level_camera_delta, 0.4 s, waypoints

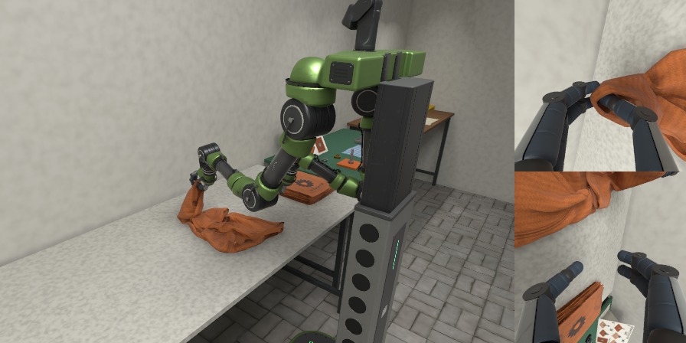R 75 676 1572, -62 61 49, -58 -78 24, 49, tips 0 -34 145, 12 33 146, -12 33 146. L -259 685 1584, -52 60 60, 57 77 -28, 0, tips 0 3 139, 12 -9 145, -12 -7 144. Base. Camera 1670, 1 36 93, 100 -3 0

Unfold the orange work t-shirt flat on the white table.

R493504506499500499501t500500500i500500500m500499500 L492507505499500499500t500481489i500521490m500519490 B563500500
